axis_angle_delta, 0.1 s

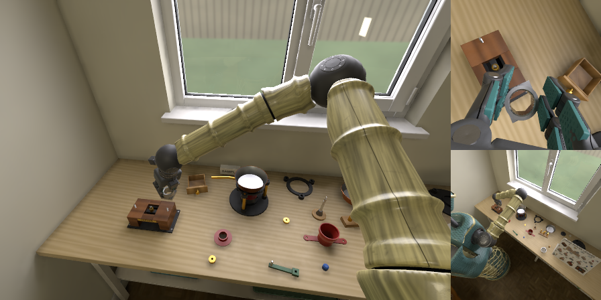R 735 113 194, 40 22 -89, 48 -88 0, 45. Base. Camera 136 -16 786, 79 -15 -59, -18 -98 0

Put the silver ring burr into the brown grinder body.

position: 0.7 4.9 -2.4; rotation: 0.00 0.00 1.00 3.0; gripper: 3.7
base: 0.0 0.0 0.0
